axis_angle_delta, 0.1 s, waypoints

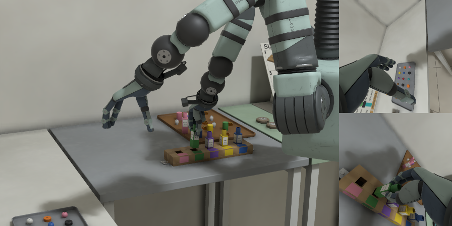R 445 -190 890, 0 0 -100, 63 -78 0, 15, tips 12 26 105, 20 53 105, 5 54 105, -9 36 47. L 433 289 1053, 0 0 -100, -100 0 0, 81, tips 13 10 103, 18 -89 104, 3 -89 105, -11 -90 102. Base. Camera -109 1373 1444, 36 -89 -29, -92 -38 0

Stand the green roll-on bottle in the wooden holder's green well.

right position: -0.1 0.0 -1.3; rotation: -0.03 0.04 -1.00 1.9; gripper: 0.1; thumb: 0.1 1.3 -0.3; index: -0.1 -0.5 -0.1; middle: 0.0 -0.6 -0.2; ring: 0.0 0.0 0.1
left position: 0.0 -0.1 0.0; rotation: 0.53 -0.85 0.03 0.1
base: 0.0 0.0 0.1
